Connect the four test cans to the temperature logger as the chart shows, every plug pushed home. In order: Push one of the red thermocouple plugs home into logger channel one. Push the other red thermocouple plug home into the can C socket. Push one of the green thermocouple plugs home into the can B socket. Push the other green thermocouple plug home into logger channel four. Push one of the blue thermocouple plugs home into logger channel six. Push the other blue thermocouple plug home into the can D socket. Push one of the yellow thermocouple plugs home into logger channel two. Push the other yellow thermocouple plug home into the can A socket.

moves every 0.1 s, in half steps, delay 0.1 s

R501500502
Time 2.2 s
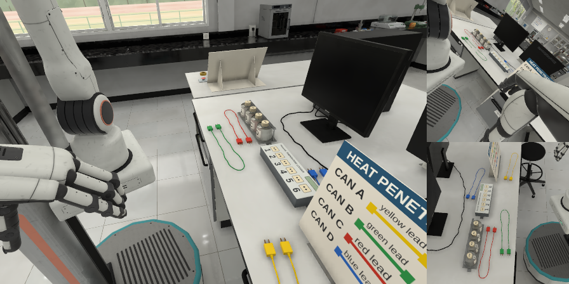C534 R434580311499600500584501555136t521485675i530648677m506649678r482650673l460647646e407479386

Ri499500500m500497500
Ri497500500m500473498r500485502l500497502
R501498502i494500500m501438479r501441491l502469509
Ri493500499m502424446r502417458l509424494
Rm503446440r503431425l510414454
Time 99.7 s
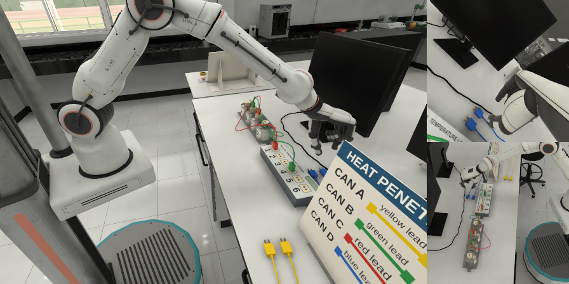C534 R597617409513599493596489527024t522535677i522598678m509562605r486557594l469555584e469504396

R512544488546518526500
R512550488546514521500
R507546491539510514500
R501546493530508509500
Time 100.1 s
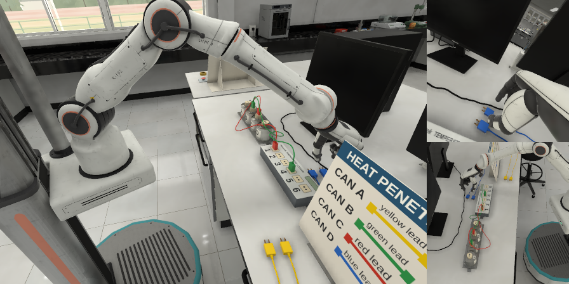C534 R599628408498597524599499515024t522535677i522598678m509562605r486557594l469555584e479515389

R501540497520506506500
R500530500512504501500
R498518501
R496508500
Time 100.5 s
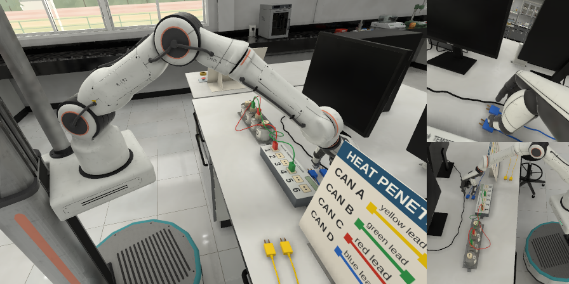C534 R599635409496594534599500512024t522535677i522598678m509562605r486557594l469555584e482520386

R497502499500500500500
R498498501
hold
hold
hold
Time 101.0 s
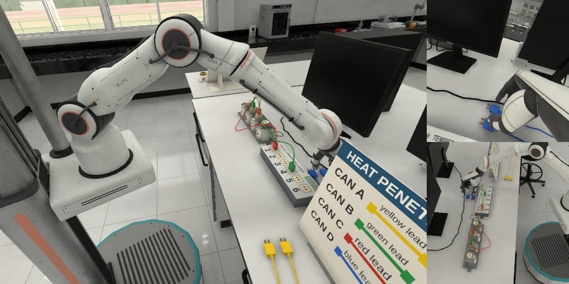C534 R599635409496594534599500512024t522535677i522598678m509562605r486557594l469555584e482521386

R508502494499502498500t500506500i500496500
R518506490
R513512494500502500500i500495500
R502512499i500499500
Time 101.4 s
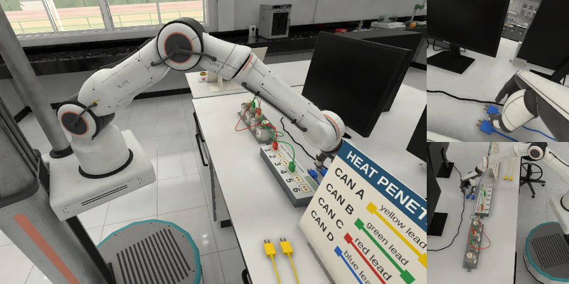C534 R602637407496594534599500511017t522540677i522595678m509562605r486557594l469555584e484524386

R498512501t500506499i500495499m500500499r500500498l501500499
R498512501t500501500i500498500m499500500r500499500l501500500
R497514499t500504499i500496499r500500499
R496510500t499497500i499500500m500500501r500500501
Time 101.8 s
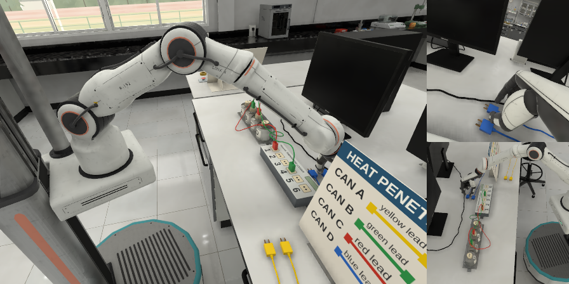C534 R602641407496594534599500510012t522544677i522592678m508562605r486557593l470555584e485525386

R493506499
R489504500
R489506500t500499500
R494508501
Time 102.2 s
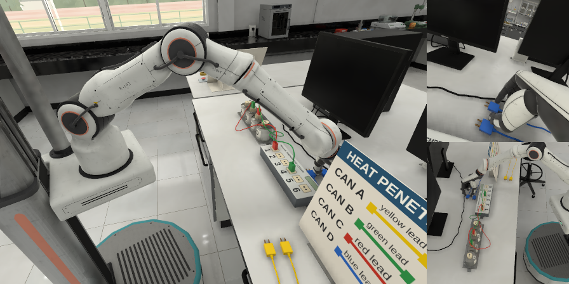C534 R600642407497594534599500510014t521542676i521592678m509562605r486557594l470555584e485525386

R496512500
R496516500i501500500m499500500
Rt499503500i500496500
hold
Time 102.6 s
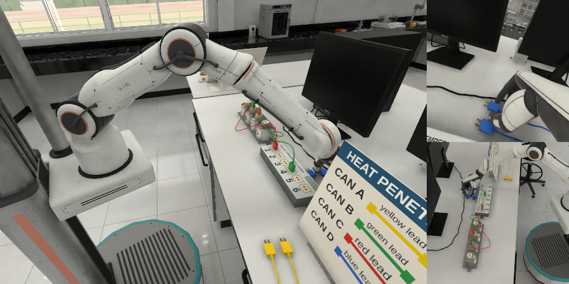C534 R600642407497594534599500510014t523542676i522592678m508562605r486557594l470555584e485526385

hold
Rt498504500i500495500
hold
Rt498505500i500495500
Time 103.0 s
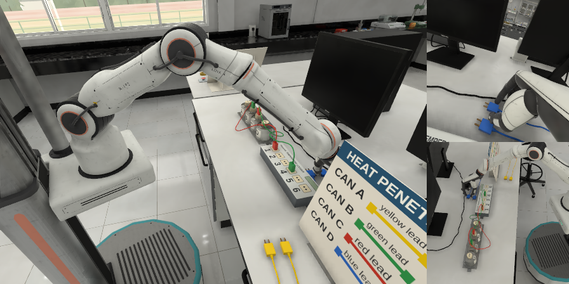C534 R600642407496594534599500510011t523543677i522588678m508562605r486557594l470555584e485526385

Rt499505500i501494500
Rt499502499i500498499
Rt499508497i501492497m500500498r500500498l500500499
Rt500515495i502487495m501500495r500500496l501500496
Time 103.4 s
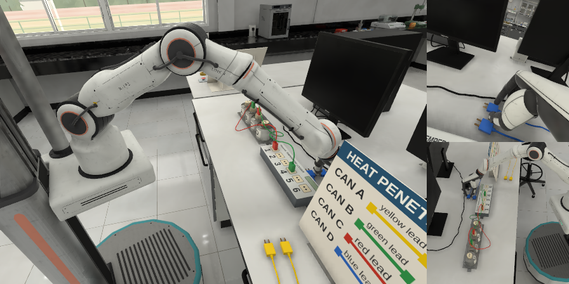C534 R600642407496594534599500510010t523543677i522585678m508562605r486557594l470555584e485526385

Rt500519495i503484495r500500496
Ri502485495m500500495r500500496l501501496
R498512505m500500496r500500496l501501496
R498506505m500500496r500500496
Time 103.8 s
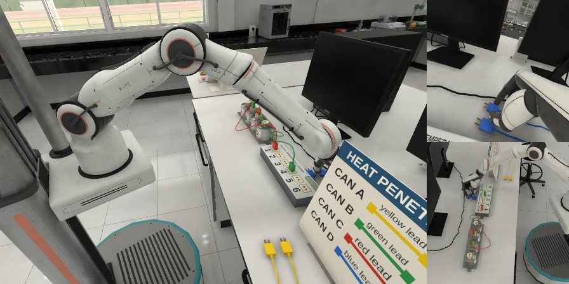C534 R600642407496594534599501510008t523544676i522584678m509562599r486557588l470556579e485526385

R497500503m500500496r500501496l500501497
R499494503m500500496r500501496l500501497
R499486503m500500496r499501496l500501497
R498474501t501516496i502487496m500500496r499501496l500501497
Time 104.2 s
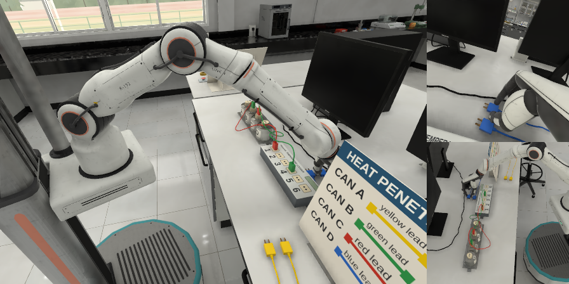C534 R600642407496594534599500510008t522544676i522584678m509562594r486558583l470557575e485525386

R497468499t500510498i501493498m500500496
R497466499t501508498i501494498m500501497r500502498l500501498
R498472501m500501497l500501499
R498478501i501493498r500502499
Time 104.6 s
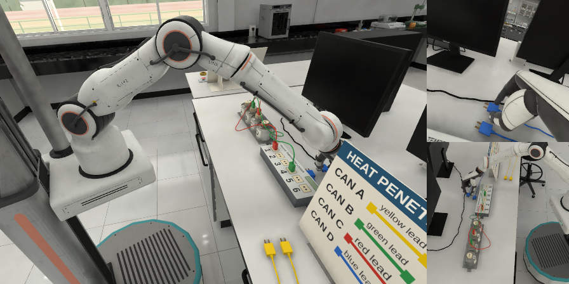C534 R600636407497594534599500510009t522544677i522586678m509563590r486559580l469559572e483522386

R498486501m500501499r499502499
hold
hold
hold
R498482501495498498500
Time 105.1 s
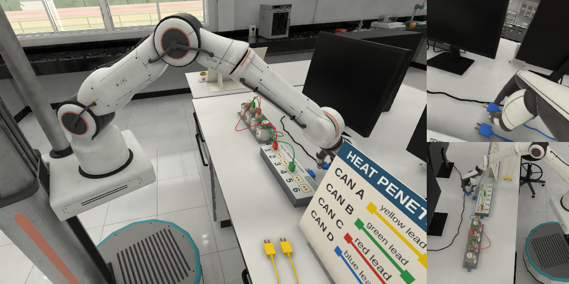C534 R600634407497594534599500510010t522544676i522586678m510564588r485561580l469559572e482521386

R497464499489498496500t501507498i501493498m500500501
R497450499476496489500
R497448497461492485500t501509498i501491498
R497446497451488478500t500510498i501490498
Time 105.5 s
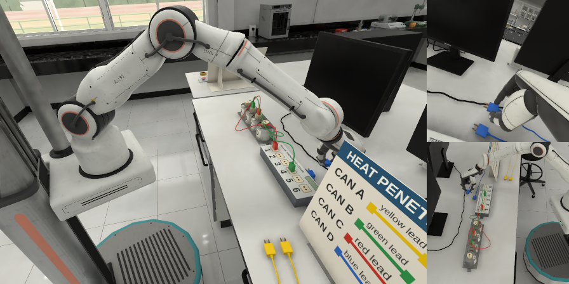C534 R601626406501598521599496513010t523544676i522586678m510564589r485561580l469559572e477513390

R497450493446486471500t501511497i502489497
R493456488449482468500t501512497i502487496
R491462484453480468500t501514496i502486495
R489474481465484474500i502487496
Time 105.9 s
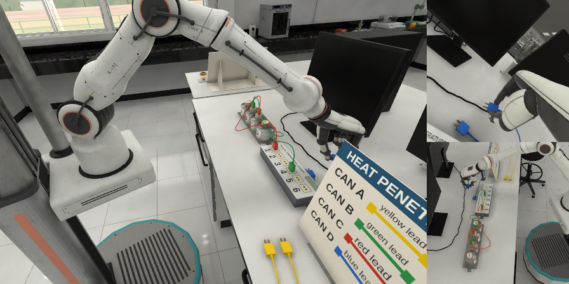C534 R601617403519598489595484525009t523545676i522586678m510564589r485561580l469559572e470505394

R488484483477486482500
R488488483483486486500
R490488482485486487500t500510497i501490497m500500499
R489488481485486485500
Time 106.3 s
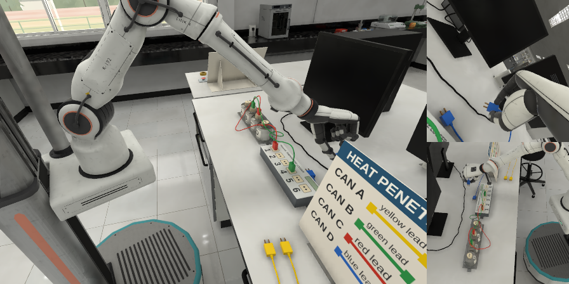C534 R600612398538588472587475542009t523545676i522586678m510564589r485561580l469559572e464500395

R477484467478478479500t500506498i500494498
R463484451474468474500i501494498m500500501
R451488447471460473500t501508498i501492498
R442496453471454478500t501510498i501491498
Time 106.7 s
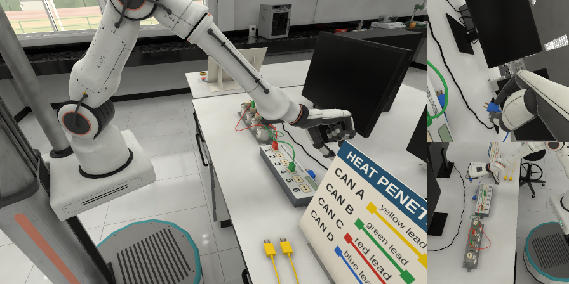C534 R595608390558574467572471563010t522544676i522586678m510564589r485561580l469559572e459496389

R439502461471450478500t501511497i502489497
R441506469473450479500t501512497i502488496
R441510475477450477500t501513497i502486496
R445512478479448477500
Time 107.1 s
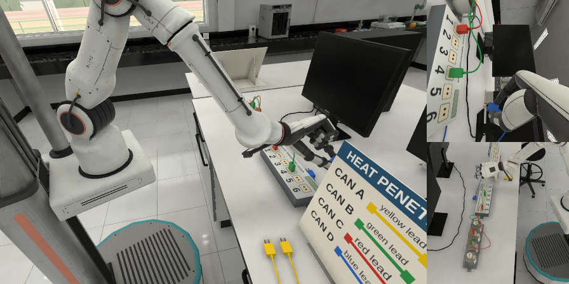C534 R583607384581555479538478590009t523545676i522586678m510564589r485561580l469559572e457495380

R446516482480448478500
R452520486481448478500m499500500
R459530487487454480500
R468540488490462482500
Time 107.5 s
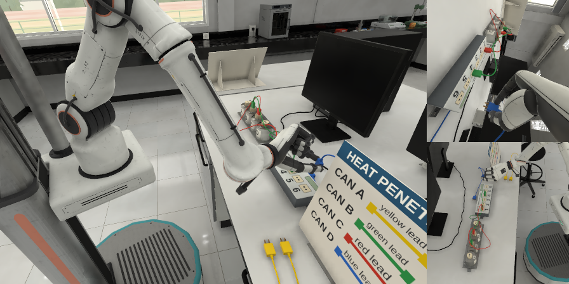C534 R572610382592538506498490599009t523545677i522586678m509564589r485561580l469559572e461501368

R482546493493474488500
R491546495495488493500
R497536499498496496500t501511497i502489496
R499522498t500507498i501493498m500500499
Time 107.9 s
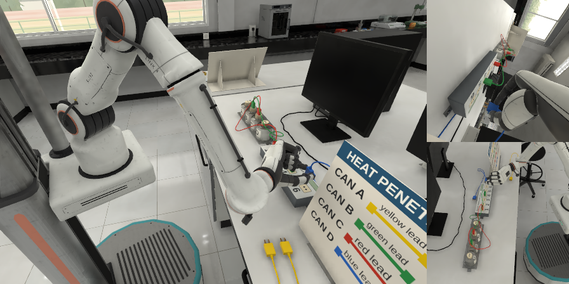C534 R568619382593531520481495598009t523545677i522586678m509564589r485561580l469559572e467510362

R499510498t500505498i501494498
R500502500t500506499m500500501l501500501
Rr500500501
R498500501498500501500i500495499m500499502
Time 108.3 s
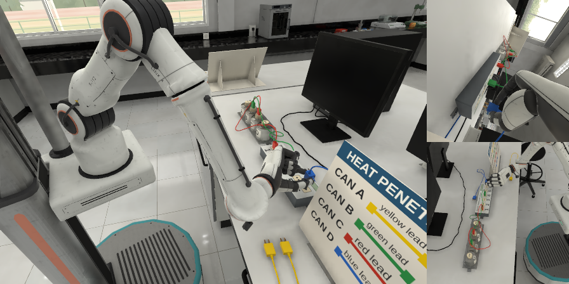C534 R568622381593531520481495598010t523544677i522586678m509564589r485561580l469559572e468511362

hold
hold
R495506498497500499500
R492516497495502498500t500506498i501491498
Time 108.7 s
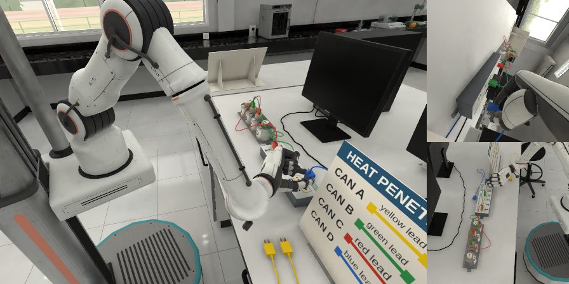C534 R568622381593531520480496598009t523545677i522587678m509563590r486561581l469559573e468511362

R495518498497502497500t500507498m500501500r500500499
R498512501t500508498i501490497m500501499
R498508501l500500499
R498506501t500509498
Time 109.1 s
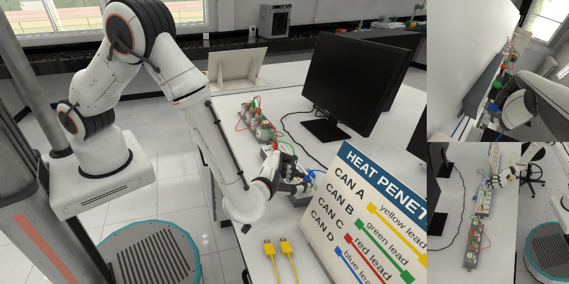C534 R568626381593530518481498598009t523544677i522586678m509564590r486561580l469559573e469513361

R498506501
R498504501
hold
R498500501
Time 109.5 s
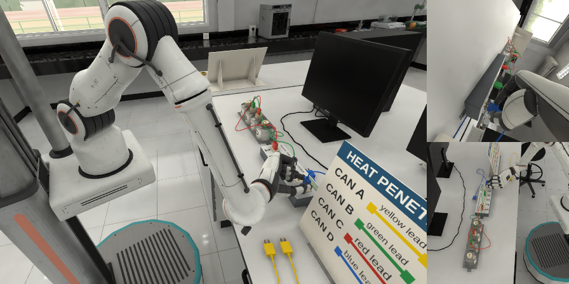C534 R568627381593530518481498598009t522544677i522586678m509564589r486561580l469559572e470514360

hold
R498500501
hold
Rt501511497i501490497r500501499
Rt502514496i502487496
R499500498t501515496i502485496
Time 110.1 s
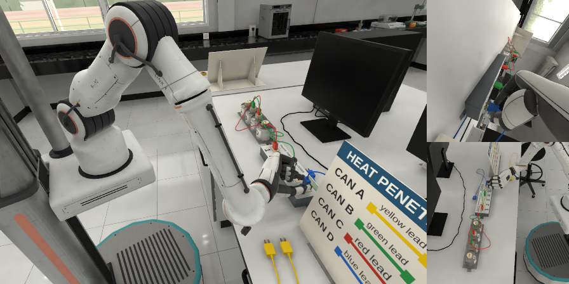C534 R568627381593531518481498598009t522544677i522586678m509564589r486561580l469559572e470514360

R500502496t502517495i503484495
R498502501t502518495i503482494
R499502507
R499502503
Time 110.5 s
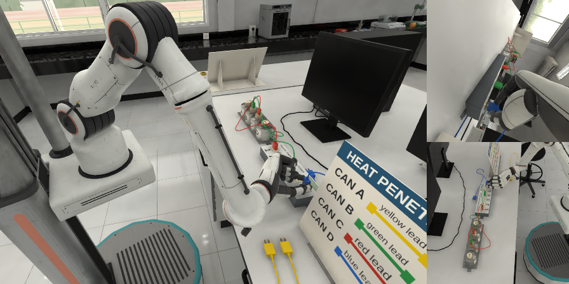C534 R568627381593530519481498598008t522545677i522586678m509564589r486561579l469559572e470514360

R500502496
R500502500
R501502506
R499504503
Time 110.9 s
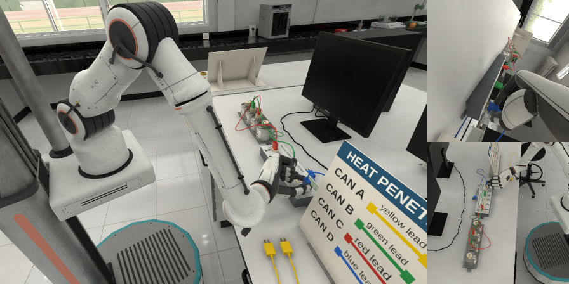C534 R568628381593530519481498598008t522545677i522586678m509564589r486561579l469559572e470514360

R500504496
R499502498
R498500505
R498502501
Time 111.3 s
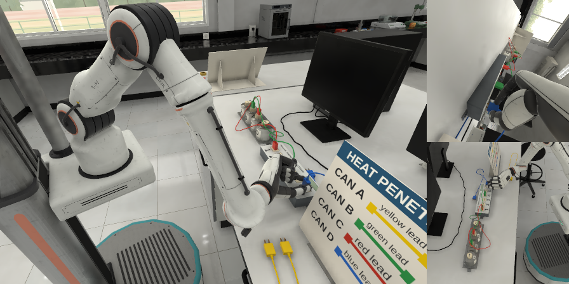C534 R568628381593530519481498598008t522545677i522586678m509564589r486561579l469559572e470514360

R500502496
R500502500
R500502504
R499502503
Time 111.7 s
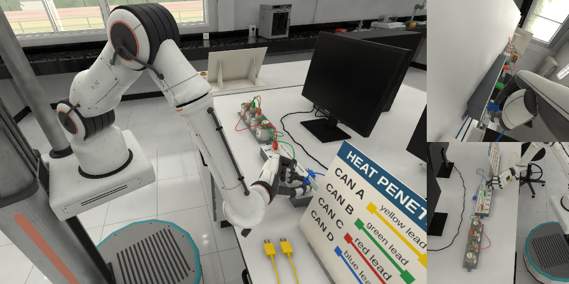C534 R568629381593530519481498598008t522546677i522586678m509564589r486561579l469559572e471515360

R499502498
hold
hold
R501504502t504520494i503479493
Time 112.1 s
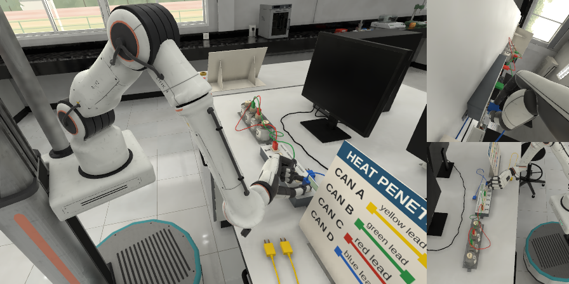C534 R568629381593530519481498598008t522546677i522586678m509564589r486561579l469559572e471515360

R502504504t504524492i504476491
R502506499t505524492i504475491
R502508495
R501508497t505524492
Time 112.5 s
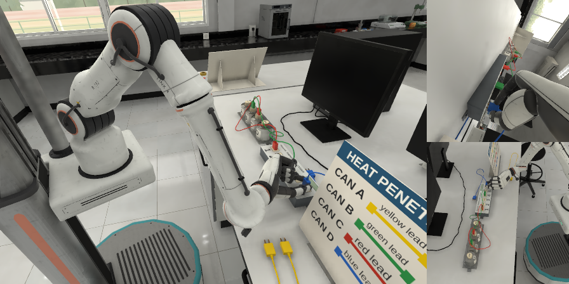C534 R568629381594530519481498598007t522546676i522586678m509564589r486561579l469559572e471515360

R500510504
R500510500
R502512495
R502512499
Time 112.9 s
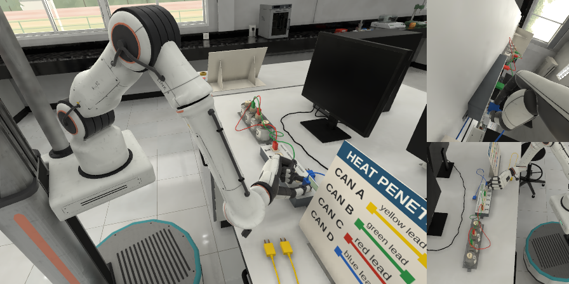C534 R568629381594530519481498598007t522547676i522586678m509564589r486561579l469559572e471516360

R500512504
R501510502
R502510495
R502510499
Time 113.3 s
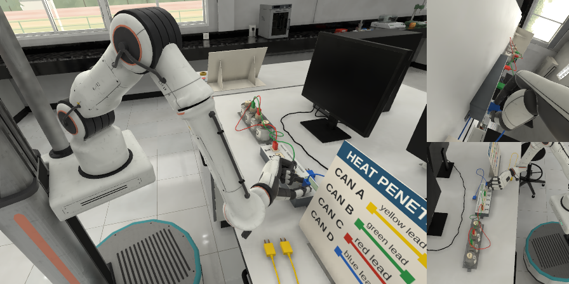C534 R568631380594530519481498598007t521547676i522586678m509564589r486561579l469559572e472517359

R502510504
R501512502
R502512499t508523493
R503512497499500503500
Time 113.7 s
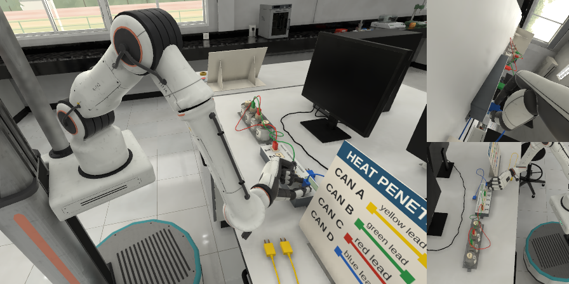C534 R568631380594530519481498598007t520547676i522587678m509564589r486561579l469559572e472517359

Rt504523492
hold
hold
R500502500500500500500
R498496501t504517495i504479493
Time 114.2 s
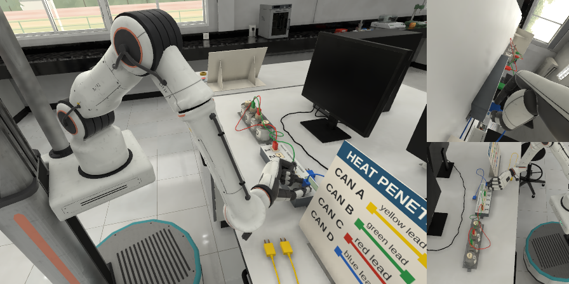C534 R568631380594530519481498598007t519548676i522587679m509564589r486561579l469559572e472517359

Rt501506498i501493498
Rt499500500i500501500
Rt499499500i499501500
Rt499498500i499502500
Rt500498500i500502500
